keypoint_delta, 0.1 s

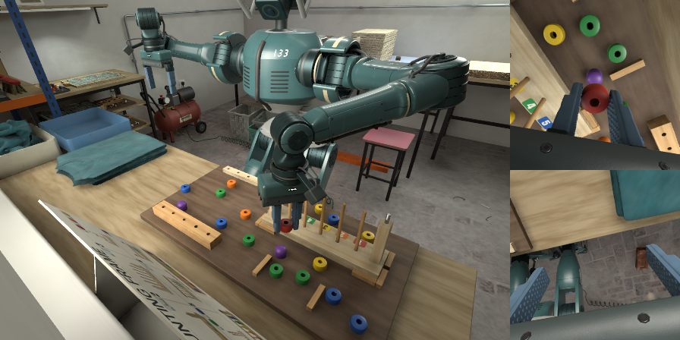R -330 248 968, 0 100 0, -79 0 61, 110. L 54 403 434, -1 100 0, -98 -1 -21, 29. Base. Camera 530, -1 52 85, 100 3 0

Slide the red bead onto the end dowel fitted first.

R500500500 L549477502509500495494500504 B500500500
